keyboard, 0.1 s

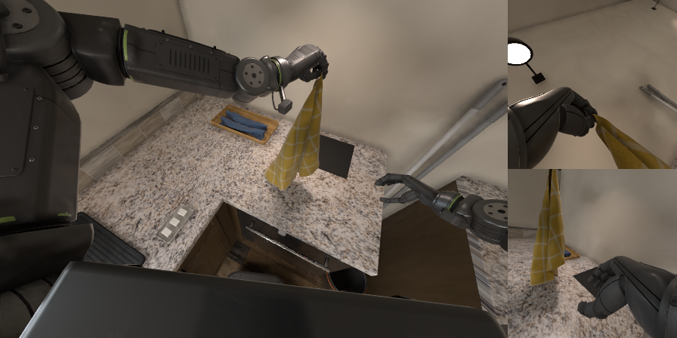R 382 452 240, -52 83 22, 1 -25 97, 35, tips 13 16 105, 18 63 105, 3 64 106, -10 64 102, -23 65 91. L 162 207 426, 66 62 42, -54 78 -30, 0, tips 11 -49 97, 18 -43 104, 2 -44 104, -10 -41 102, -23 -43 92. Base. Head 6 54. Camera 1603, 0 81 58, 100 0 0

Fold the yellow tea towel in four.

R> x1 B -3 1 -2.7
